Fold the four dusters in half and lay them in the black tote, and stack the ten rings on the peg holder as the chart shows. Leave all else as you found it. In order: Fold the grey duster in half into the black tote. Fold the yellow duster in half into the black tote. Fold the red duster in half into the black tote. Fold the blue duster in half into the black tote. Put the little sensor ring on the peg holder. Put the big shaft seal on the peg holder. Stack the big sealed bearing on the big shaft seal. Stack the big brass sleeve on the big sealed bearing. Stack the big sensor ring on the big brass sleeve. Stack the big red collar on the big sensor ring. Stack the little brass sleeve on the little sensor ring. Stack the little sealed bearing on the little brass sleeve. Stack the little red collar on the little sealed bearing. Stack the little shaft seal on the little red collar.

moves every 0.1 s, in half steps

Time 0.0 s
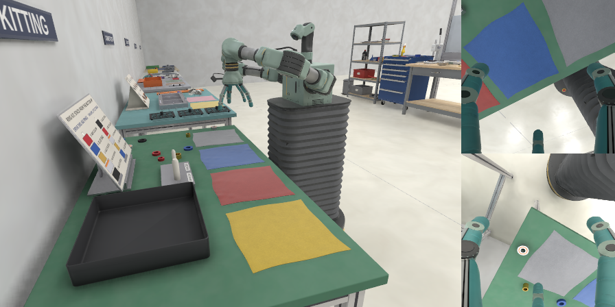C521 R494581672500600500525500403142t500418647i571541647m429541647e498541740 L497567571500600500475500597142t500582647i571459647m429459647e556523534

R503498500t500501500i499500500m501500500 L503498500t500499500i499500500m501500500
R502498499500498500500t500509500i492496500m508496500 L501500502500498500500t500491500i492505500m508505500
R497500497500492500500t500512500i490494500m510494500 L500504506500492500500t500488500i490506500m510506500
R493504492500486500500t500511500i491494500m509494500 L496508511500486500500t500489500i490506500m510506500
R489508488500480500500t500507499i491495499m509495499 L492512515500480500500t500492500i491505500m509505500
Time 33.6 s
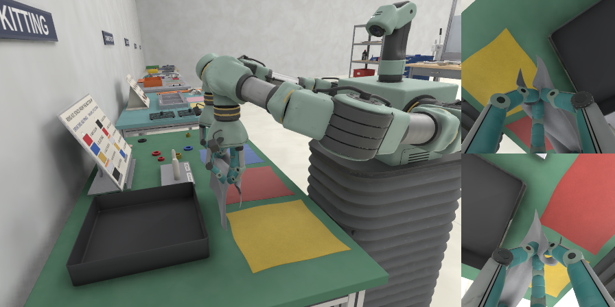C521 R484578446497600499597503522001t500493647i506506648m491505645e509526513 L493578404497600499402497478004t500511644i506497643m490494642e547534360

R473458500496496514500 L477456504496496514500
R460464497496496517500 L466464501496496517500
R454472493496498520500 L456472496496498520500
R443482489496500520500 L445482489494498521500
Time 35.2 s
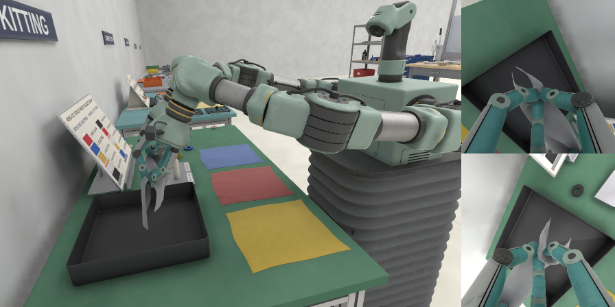C521 R437571436449585487583553521001t500494647i506506648m492506645e508530500 L448571394449585487418447479004t500511644i506497643m490494642e540537373

R450514488496500520500 L450516488496500520500
R451518487496500520500 L450516488496500520500
R451518487496500520500 L450516488496500520500
R450518488495500518500 L451518487495500518500
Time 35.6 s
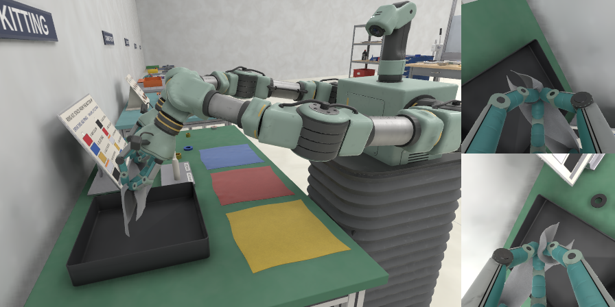C521 R427574433439578485576563519001t500494647i506506648m492506645e507535496 L437574392439578485424437481003t500511644i506497643m490494642e538542376

R453516488495500518500 L453518488495500518500
R457518490496500517500 L455518488495500518500e489524533
R461520492496500517500 L461518492496500517500e489518533
R467522492496500514500 L468520491496500514500e489516533
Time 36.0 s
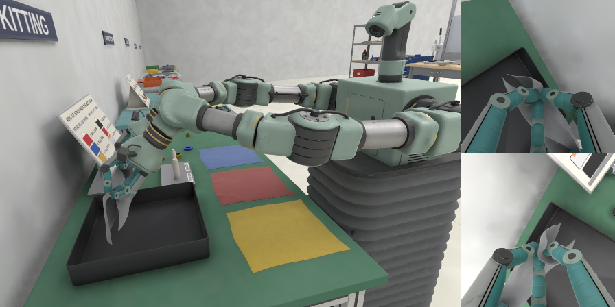C521 R417578430432571483569571517001t500494647i506506648m492506645e508541491 L427578389431571483431429483003t500511644i506497643m490494642e536546381

R472522495496500511500 L473522494498500510500
R479526494498500507500 L479526494498500507500
R485526498500500506500 L486526496500500506500
R492524497 L492524497
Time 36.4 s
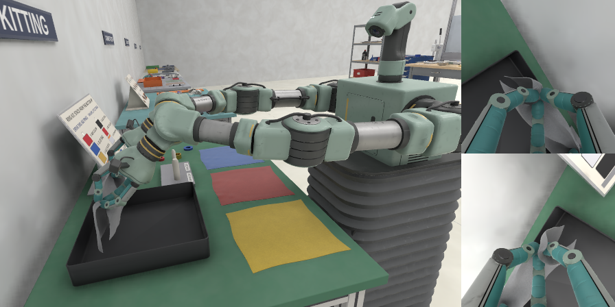C521 R412583429428567482565574516001t500494647i506506648m492506645e509547485 L422583388428567482435426484003t500511644i506497643m490494642e534549386

R494520500498500504500 L495520497498500504500
R500516500 L497514500
R500510503500500503500 L500510500
R503502503
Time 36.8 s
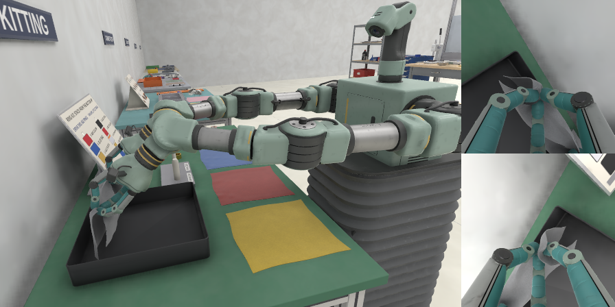C521 R409587429427566482564575516001t500494647i506506648m492506645e509549483 L420587387427566482436425484003t500511644i506497643m490494642e534552389

hold
hold
hold
hold
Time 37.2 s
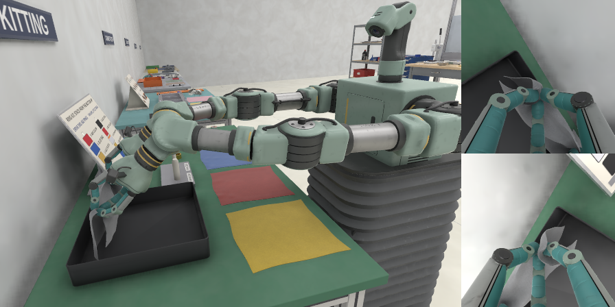C521 R409587428427566482564575516001t500494647i506506648m492506645e510550482 L420587388427566482436425484003t500511644i506497643m490494642e533552389

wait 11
R508500503 L508500501
R510502502 L508502501
R513508502 L511508501
R513510502 L511510501
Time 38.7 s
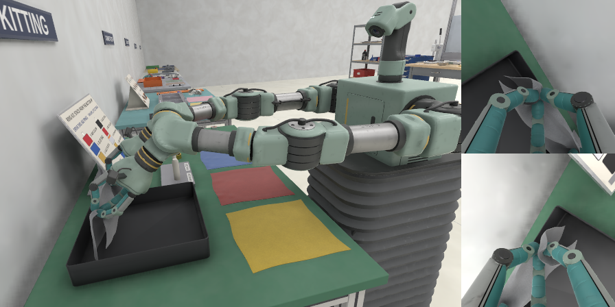C521 R409588428427566482564575516001t500494647i506506648m492506645e509550482 L420588387427566481436425484003t500511644i506497643m490494642e534552389

R514516504 L513516499
R514518504 L513518499
R517520504499500498500 L516520500
R518520503 L518518503
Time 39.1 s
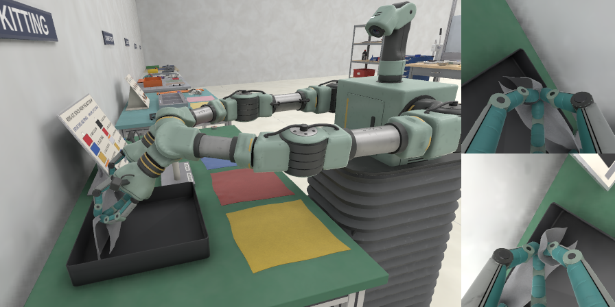C521 R411592428427566482564575516001t500494647i506506648m492506645e508552485 L421592387427566481436425484003t500511644i506497643m490494642e534555386

R521520503 L520518504502500499500
R522518507500500497500 L522518504
R525518507 L525518505502500499500
R528518508500498497500 L529520506502500496500e505504482
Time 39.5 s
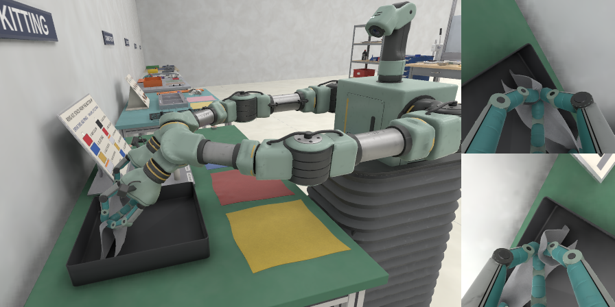C521 R414596429428567482565574516001t500494647i506506648m492506645e507553490 L424596388427566482436425483003t500511644i506497643m490494642e536557380

R528520508502498496500 L529520506
R528518508502500496500 L528518508502500496500
R529520509500500494500 L528518508502500496500
R529518509 L528518505500500494500
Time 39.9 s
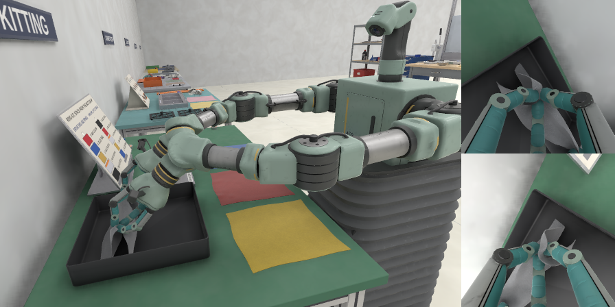C521 R419600430430569482567573517001t500494647i506506648m492506645e506554495 L429600389429568482434427483003t500511644i506497643m490494642e537558376

R526516509502500496500 L528518505500500494500
R527516506502500496500 L528518508500500494500
R525516507500500494500 L525516507502500496500
R525516507500500494500 L524516506502500496500
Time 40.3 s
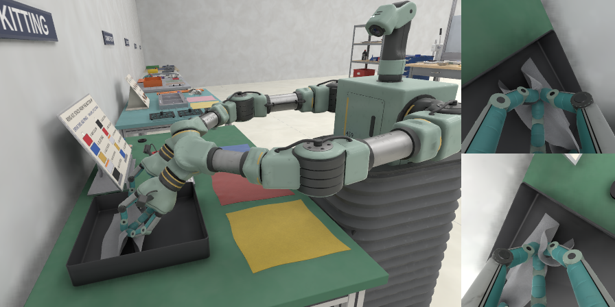C521 R423604431432571482569571517001t500494647i506506648m492506645e505555499 L433604390431571483432429482003t500511644i506497643m490494642e539559372

R525516507502500493500 L524516506502500493500
R524516506 L525516507
R524516506502500496500 L527514506500500494500
R525516507502500496500 L525516505502500496500
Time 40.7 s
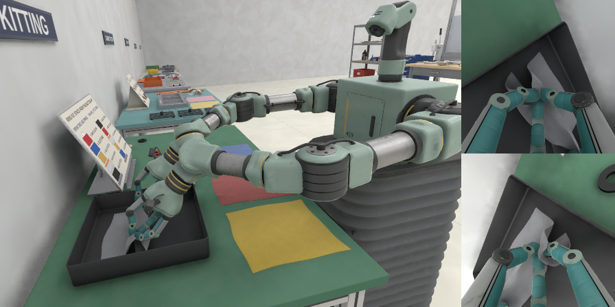C521 R427607432434573483571568518001t500494647i506506648m492506645e505556501 L437608391434573483429432482003t500511644i506497643m490494642e540560370

R525514507502500493500 L524514506502502496500
R525514507 L524516506502500493500
R524514506500500494500 L525514507
R525516507500500494500 L527514506502500493500
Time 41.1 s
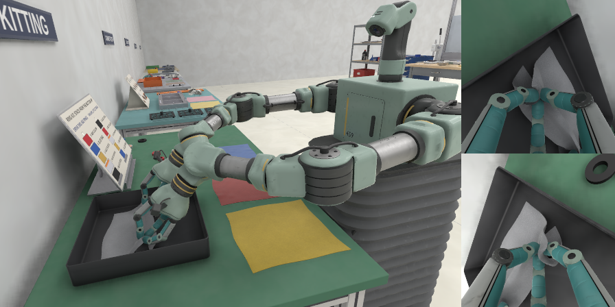C521 R431611433437575483573566518001t500494647i506506648m492506645e505557503 L441611392437576484427435481003t500511644i506497643m490494642e541561368

R525514507502500493500 L527514506
R528512508502500493500 L527512506502500493500
R529510506502500493500 L528510508502500493500
R528510508502500493500 L528508508502500493500
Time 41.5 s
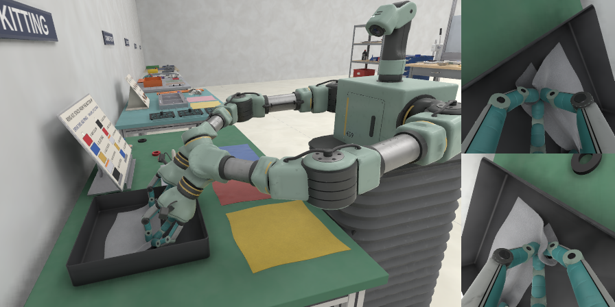C521 R436614434440578484576562519001t500494647i506506648m492506645e505557505 L446614393439578485424438481003t500511644i506497643m490494642e542561366

R524508506502500493500 L524508506500500494500
R521506506 L521506506500500494500
R517504504502500496500 L517504504502500496500
R512502505 L514502504502500496500
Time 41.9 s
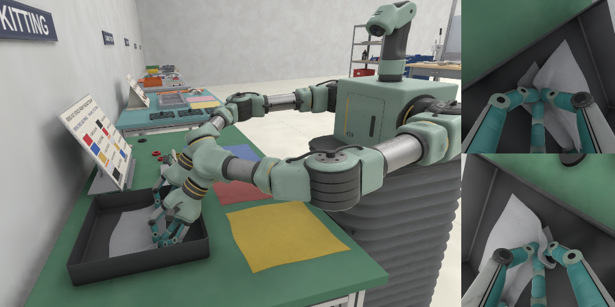C521 R439616435443581485578559519001t500494647i506506648m492506645e504557507 L449616394442580486422440480003t500511644i506497643m490494642e543561364

hold
hold
hold
R503490500 L501490502
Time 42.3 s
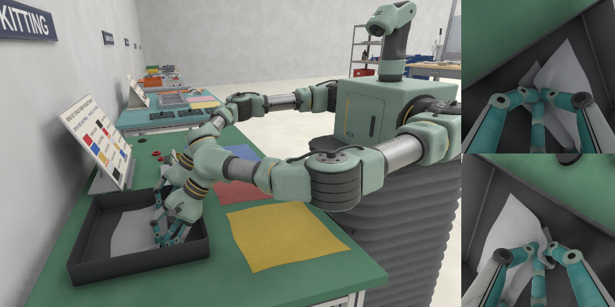C521 R440616436443581485579559520001t500494647i506506648m492506645e504557507 L450616394443581486421441480003t500511644i506497643m490494642e543561364

R500484500 L498484501
R497474500502500499500 L496474501
R493468501 L493468501
R490458501500500497500 L490458501499500498500
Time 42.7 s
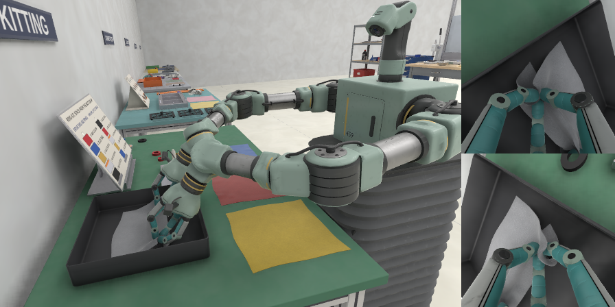C521 R439612435444581486579558520001t500494647i506506648m492506645e504555506 L449612394443581486421441480003t500511644i506497643m490494642e542559365

R489454502 L489454499500500497500
R487450501500500497500 L489450499
R486448502 L489448499500500497500
R490444501502500496500 L490444501500500497500
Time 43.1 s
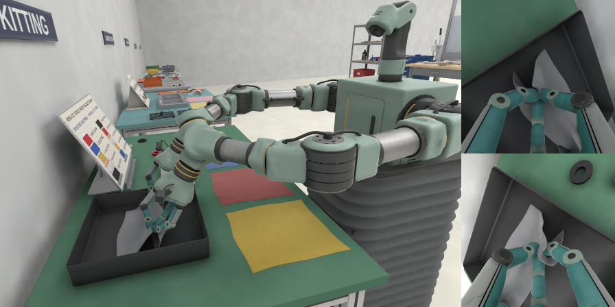C521 R436603436445582486580557520001t500494647i506506648m492506645e505550505 L446603394445582486420443480003t500511644i506497643m490494642e541554367

R494442502502500496500 L493440501502500496500
R498436501502500496500 L498436501500500494500
R503434503502500493500 L501432502502500493500
R507428502503500492500 L507430502502500490500
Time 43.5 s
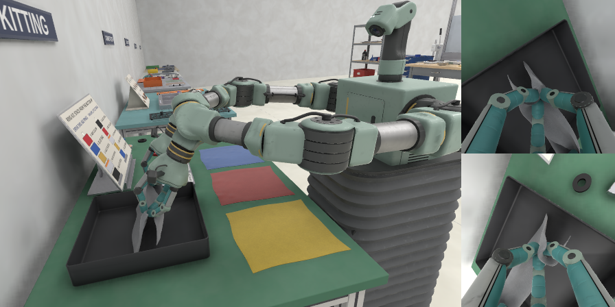C521 R435592436449585487582553521000t500494647i506506648m492506645e505543503 L445592394448584487418446479003t500511644i506497643m490494642e540546370

R510424505502500490500 L510426502502500490500
R511424504502500490500 L513424502502500490500
R514424504504500489500 L514424504502500490500
R521432506504500489500 L521430506504500489500
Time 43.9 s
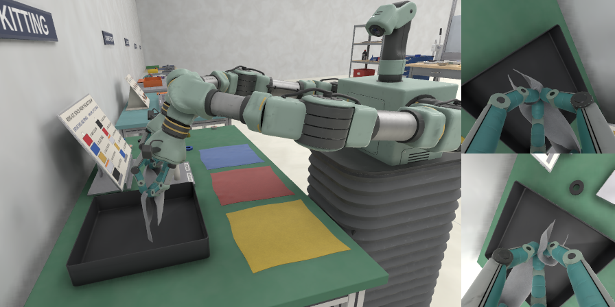C521 R437578436454588488585547522000t500494647i506506648m492506645e507534499 L447578395454588488415452479003t500511644i506497643m490494642e540537374

R531440508504500486500 L529440506504500486500
R542454511505500485500 L540454510504500483500
R552466513505500482500 L552466513504500483500
R563478517505500482500 L564478516504500480500
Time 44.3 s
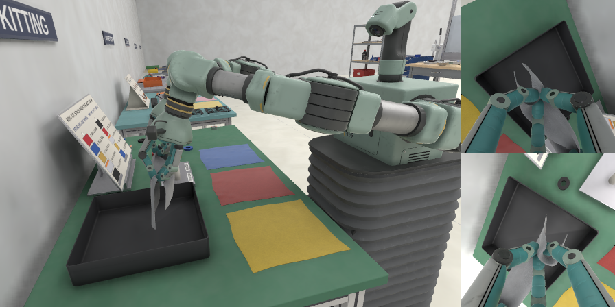C521 R445571438463593491590538523000t500494647i506506648m492506645e509527499 L455571397463592491410462478003t500511644i506497643m490494642e541529376

R571488520506500479500 L574488518506500479500
R578492520504500478500 L578492520504500478500
R579494521506500476500 L578494520504498478500
R579494521506500476500 L578494520504498478500
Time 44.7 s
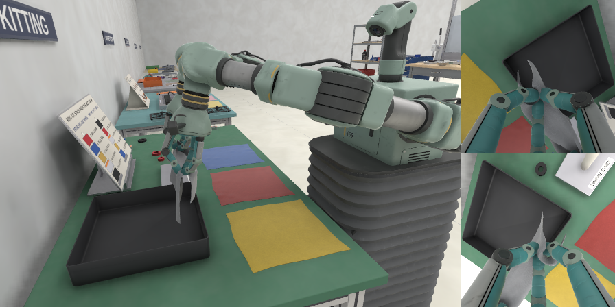C521 R459570442476597494594524524000t500494647i506506648m492506645e510523504 L469570400476597493406475476003t500511644i506497643m490494642e544525371

R577496521507500478500e502496517 L578496520507500478500
R575500519506500479500 L575500519506500479500
R571504518504500480500 L571504518506500479500
R568510517504500483500 L568508517504500483500
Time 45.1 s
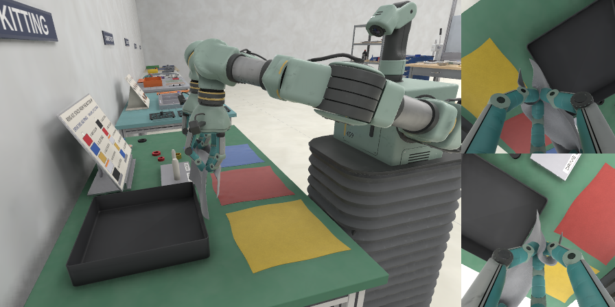C521 R472570445489599497596511525000t500494647i505506648m491506645e510521509 L483570404489599497404488476003t500511644i506497643m490494642e547523367

R564514519504500486500 L564514516505500485500
R560522517504500486500 L561522516502500487500
R554524514504500489500 L554526514504500489500
R547524512502500490500 L547524512502500490500
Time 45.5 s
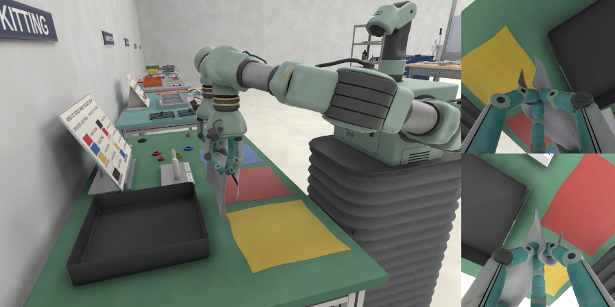C521 R483575448496600499597504525000t500494647i505506648m491506645e509523514 L493575406496600499403496476003t500511644i506497643m490494642e549525362

R540520510502500493500 L539520508502500493500
R531516508 L531516508500500494500
R524512506502500496500 L524512506502500496500
L515504505
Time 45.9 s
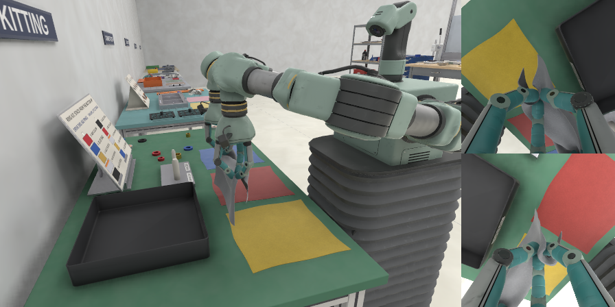C521 R488578449500600500597500525000t500494647i505506648m491506645e509525516 L499578408499600500403499475003t500511644i506497643m490494642e550527360

hold
R504498502
L503498500
hold
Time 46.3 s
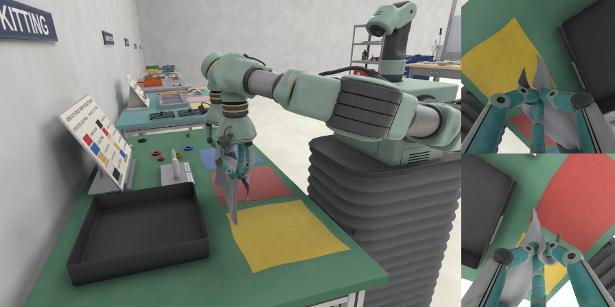C521 R489578449500600500597500525000t500494647i505506648m491506645e509525517 L499578408500600500403500476003t500511644i506497643m490494642e550528359

hold
B500498500
B499494500
B498488500
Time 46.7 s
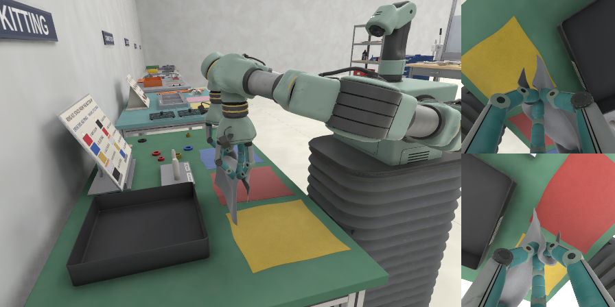C521 R489578450500600501597500525000t500494647i505506648m491506645e509525518 L499578409500600500403500475003t500511644i506497643m490494642e550528360

B497481500
B496475500
B495470500
B494465500
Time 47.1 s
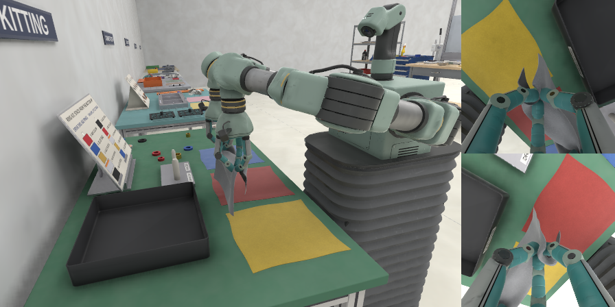C521 R488578462500600500597500525000t500494647i505506648m491506645e508525528 L498578421500600500403500476003t500511644i506497643m490494642e549528371

B493459500
B492454500
B492450500
B491446500
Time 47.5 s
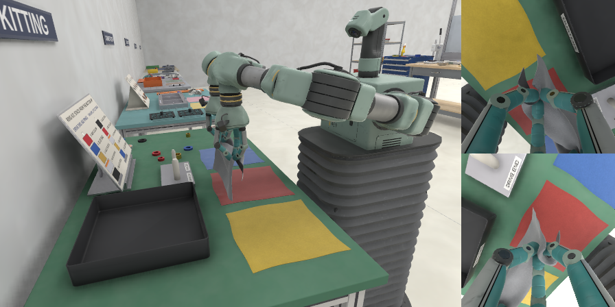C521 R486578483500600501597500525000t500494647i505506648m491506645e506525547 L496578441500600500403500475003t500511644i506497643m490494642e547528390

B490442500
B490438499
B490435499
B489432500
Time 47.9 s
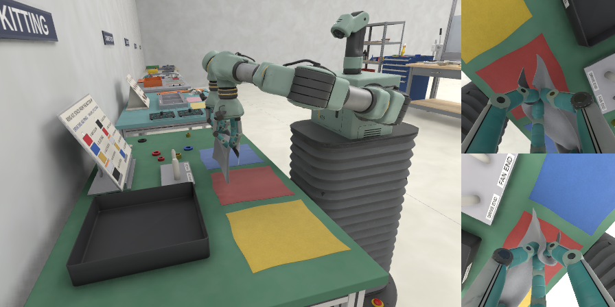C521 R483578510500600500597500525000t500494647i505506648m491506645e504525574 L493578468500600500403500476003t500511644i506497643m490494642e544528416

B488430500
B488429500
B488428500
B488427500
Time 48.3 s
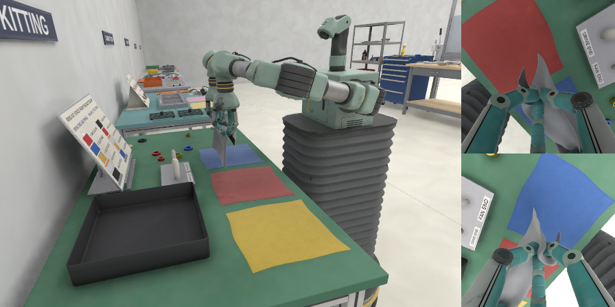C521 R480578541500600500597500525000t500494647i505506648m491506645e501525605 L491578500500600500403500476003t500511644i506497643m490494642e542528447

B488427500
B488428500
B488428500
B488430499
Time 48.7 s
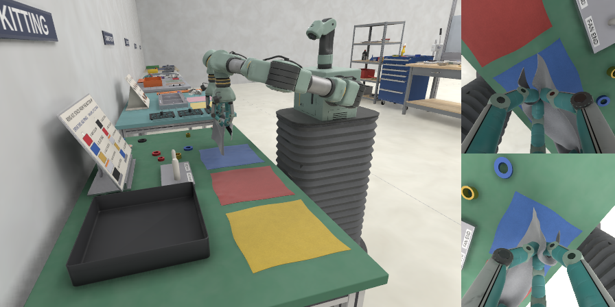C521 R477578573500600500597500525000t500494647i505506648m491506645e498525636 L488578531500600500403500476003t500511644i506497643m490494642e539528479

B489432499
B489434500
B490436500
B490440500
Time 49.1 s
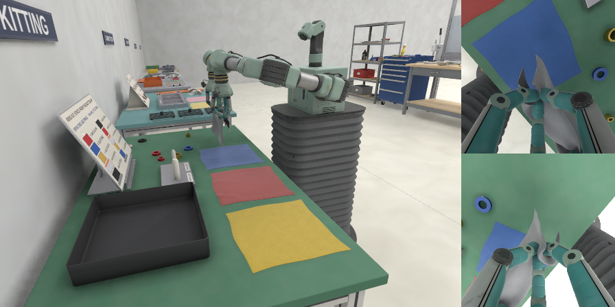C521 R475578602500600500597500525000t500494647i505506648m491506645e495525665 L485578560500600500403500476003t500511644i506497643m490494642e536528508

B491443500
B491447500
B492452500
B493457500
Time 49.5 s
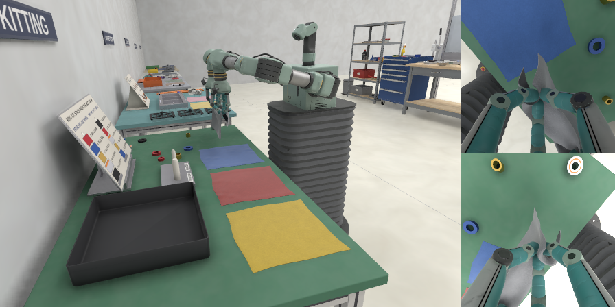C521 R473578624500600500597500525000t500494647i505506648m491506645e493525689 L483578583500600500403500476003t500511644i506497643m490494642e534528531

B494462500
B495467500
B495473500
B496478500
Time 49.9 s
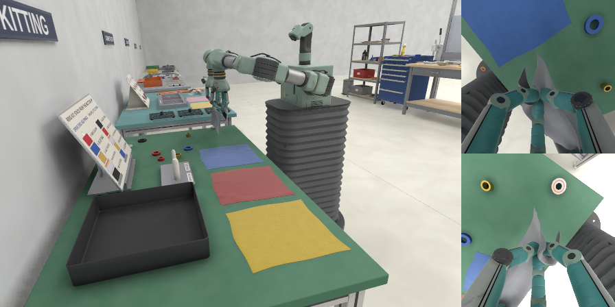C521 R471578638500600500597500525000t500494647i505506648m491506645e492525703 L482578596500600500403500476003t500511644i506497643m490494642e533528546

B497484500
B499490500
hold
hold
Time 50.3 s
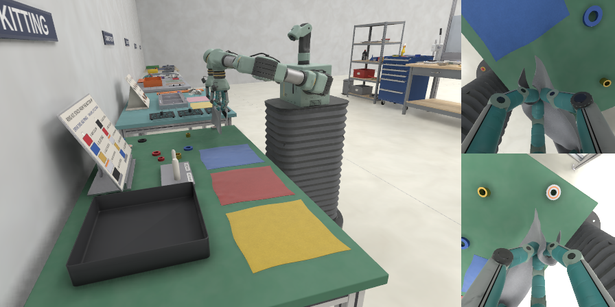C521 R471578641500600500597500525000t500494647i505506648m491506645e491525708 L481578600500600500403500476003t500511644i506497643m490494642e532528551

hold
hold
hold
hold
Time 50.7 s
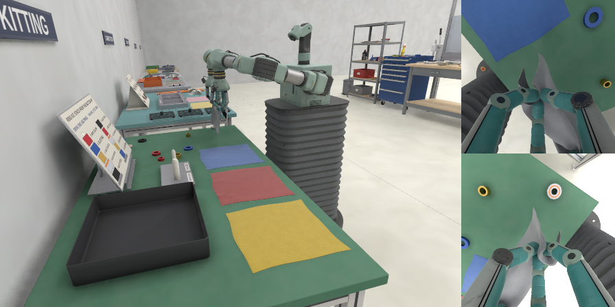C521 R471578641500600500597500525000t500494647i505506648m491506645e491525708 L482578599500600500403500476003t500511644i506497643m490494642e532528550

hold
hold
hold
hold
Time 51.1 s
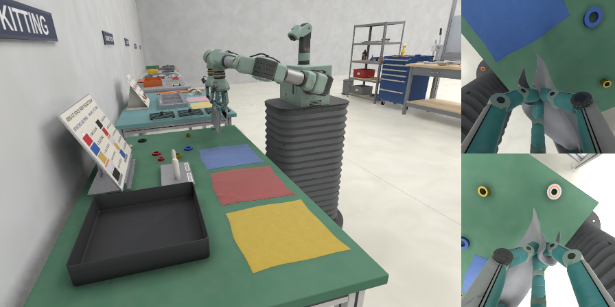C521 R471578641500600500597500525000t500494647i505506648m491506645e491525708 L481578599500600500403500476003t500511644i506497643m490494642e532528551

hold
hold
hold
hold
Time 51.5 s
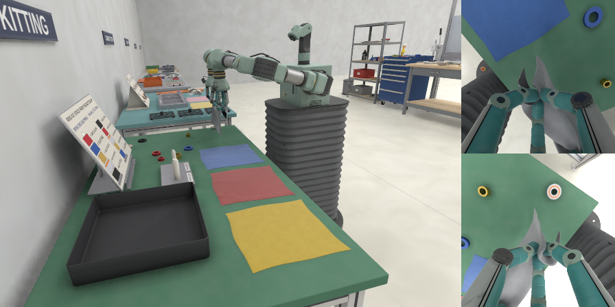C521 R471578641500600500597500525000t500494647i505506648m491506645e491525708 L482578599500600500403500476003t500511644i506497643m490494642e532528551

hold
hold
hold
hold
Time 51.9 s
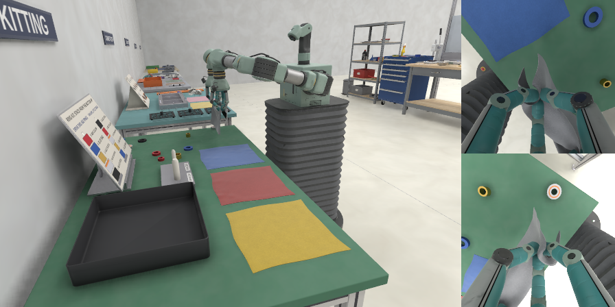C521 R471578641500600500597500525000t500494647i505506648m491506645e491525708 L482578599500600500403500476003t500511644i506497643m490494642e532528551

hold
hold
hold
hold
R508502503 L507502502
